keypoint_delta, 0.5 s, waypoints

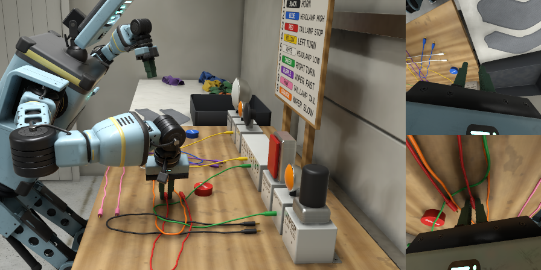R -88 504 1069, -5 95 31, -98 1 -18, 10. L -214 302 1845, 23 97 -12, 45 1 89, 26. Base. Camera 519, 1 30 96, 100 -3 0

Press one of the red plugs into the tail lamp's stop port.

R502495500493500499512500502 L501500500500500500500500500 B500500500
